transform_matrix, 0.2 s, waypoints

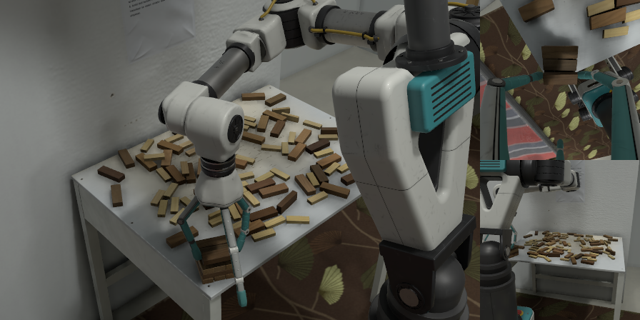R 353 116 68, -6 4 -100, -86 -51 3, 139, tips 0 -44 199, 39 23 199, -119 69 177. Base. Camera -222 681 881, 55 -59 -59, -73 -69 1
matrix: 0.504 -0.862 -0.059 0.353 -0.862 -0.506 0.038 0.116 -0.062 0.032 -0.998 0.068; gripper: 0.139; thumb: 0.000 -0.044 0.199; index: 0.039 0.023 0.199; middle: -0.119 0.069 0.177
base: 0.000 0.000 0.000

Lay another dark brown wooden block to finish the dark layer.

matrix: 0.503 -0.862 -0.059 0.355 -0.862 -0.505 0.038 0.116 -0.063 0.032 -0.998 0.057; gripper: 0.124; thumb: 0.000 -0.041 0.199; index: 0.036 0.019 0.199
